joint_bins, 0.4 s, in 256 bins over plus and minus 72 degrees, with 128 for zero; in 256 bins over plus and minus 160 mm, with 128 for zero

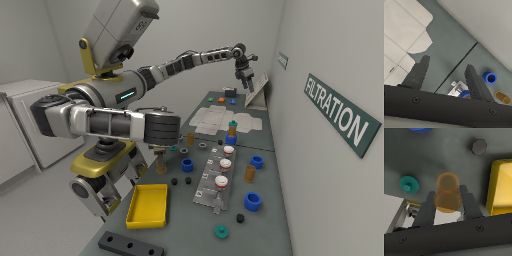R joints 91 -4 -112 121 -102 71 96, 201 45 82, 1 0 -100, 51 -86 0, 39. L joints 119 67 -106 78 -98 84 40, 526 500 329, 36 21 -91, 50 -87 0, 60. Torso joints 418. Base. Camera 534 -532 594, -27 84 -46, 95 31 1

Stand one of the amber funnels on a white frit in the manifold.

139 149 139 118 148 133 101 77 128 128 128 128 128 128 128 140 127 128 128 128
